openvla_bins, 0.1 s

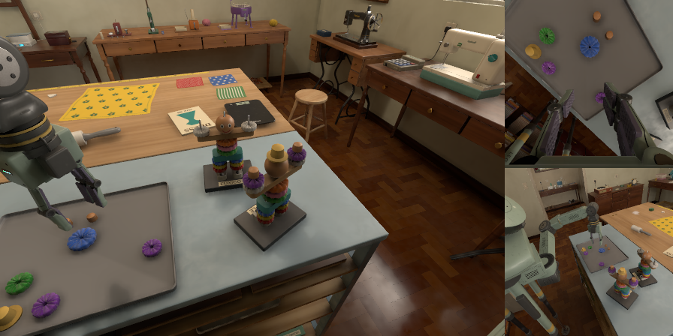R -308 71 423, 0 76 65, 37 -60 71, 50. Base. Camera 1338, 0 -77 -64

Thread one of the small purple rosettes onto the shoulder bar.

117 147 124 128 128 128 106 128 128 128
